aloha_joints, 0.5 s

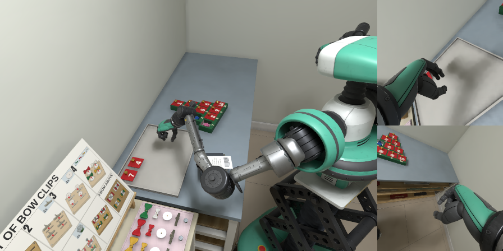R joints 20 60 37 131 74 -114 21, 364 -385 344, 0 0 -100, 100 -1 0, 10, tips 15 29 124, 15 65 126, 6 44 74, -10 40 66, -22 39 59. L joints 39 55 -25 97 33 -79 48, 572 401 111, -1 1 -100, -88 -48 1, 24, tips 15 -28 124, 24 -66 125, 6 -67 126, -10 -40 66, -22 -39 59. Torso joints 230. Base. Camera -202 826 928, 63 -44 -64, -58 -82 0
[0.675, 0.953, -0.434, 1.697, 0.576, -1.384, 0.844, 0.24, 0.015, -0.028, 0.124, 0.024, -0.066, 0.125, 0.006, -0.067, 0.126, -0.010, -0.040, 0.066, -0.022, -0.039, 0.059, 0.352, 1.042, 0.654, 2.282, 1.284, -1.993, 0.372, 0.11, 0.015, 0.029, 0.124, 0.015, 0.065, 0.126, 0.006, 0.044, 0.074, -0.010, 0.040, 0.066, -0.022, 0.039, 0.059, 0.230, 0.000, 0.000, 0.000]

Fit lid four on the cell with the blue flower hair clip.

[0.769, 0.953, -0.386, 1.282, 0.719, -1.145, 0.479, 0.25, 0.016, -0.028, 0.124, 0.024, -0.066, 0.125, 0.006, -0.067, 0.126, -0.010, -0.040, 0.066, -0.021, -0.039, 0.059, 0.352, 1.043, 0.653, 2.281, 1.284, -1.992, 0.373, 0.11, 0.015, 0.029, 0.124, 0.015, 0.065, 0.126, 0.006, 0.044, 0.074, -0.010, 0.040, 0.066, -0.021, 0.040, 0.059, 0.230, 0.000, 0.000, 0.000]
